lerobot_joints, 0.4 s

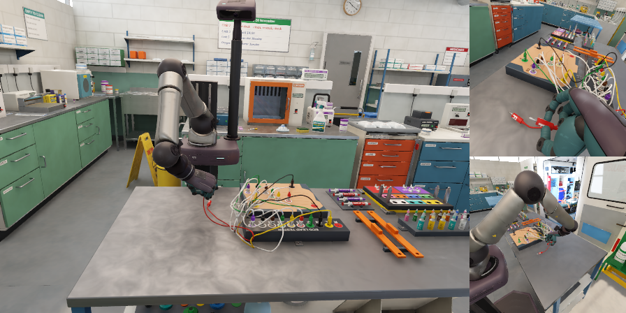R joints 23 50 20 83 20 77 -100, 475 26 73, -41 1 -91, -4 100 2, 2, tips 19 33 106, 21 53 108, 6 45 62, -10 43 56, -22 42 51. Torso joints 700. Base. Camera 1384 43 506, -95 9 -30, 7 100 5
{"j1.pos": 22.7, "j2.pos": 50.1, "j3.pos": 19.6, "j4.pos": 83.4, "j5.pos": 20.1, "j6.pos": 77.4, "j7.pos": -99.9, "grip.pos": 2, "thumb_x.pos": 18.9, "thumb_y.pos": 32.6, "thumb_z.pos": 106.3, "index_x.pos": 21.4, "index_y.pos": 53.3, "index_z.pos": 108.5, "middle_x.pos": 6.5, "middle_y.pos": 45.0, "middle_z.pos": 62.2, "ring_x.pos": -10.0, "ring_y.pos": 43.2, "ring_z.pos": 55.8, "little_x.pos": -22.0, "little_y.pos": 42.1, "little_z.pos": 50.6, "t1.pos": 699.9, "forward.pos": 0.0, "left.pos": 0.0, "turn_left.pos": 0.0}

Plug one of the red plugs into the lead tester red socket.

{"j1.pos": 20.1, "j2.pos": 56.0, "j3.pos": 18.0, "j4.pos": 61.7, "j5.pos": 28.9, "j6.pos": 80.3, "j7.pos": -77.3, "grip.pos": 0, "thumb_x.pos": 19.5, "thumb_y.pos": 41.6, "thumb_z.pos": 100.5, "index_x.pos": 21.9, "index_y.pos": 39.8, "index_z.pos": 99.1, "middle_x.pos": 6.5, "middle_y.pos": 45.0, "middle_z.pos": 62.0, "ring_x.pos": -10.1, "ring_y.pos": 42.8, "ring_z.pos": 55.8, "little_x.pos": -21.4, "little_y.pos": 41.3, "little_z.pos": 51.3, "t1.pos": 699.9, "forward.pos": 0.0, "left.pos": -0.2, "turn_left.pos": 0.0}
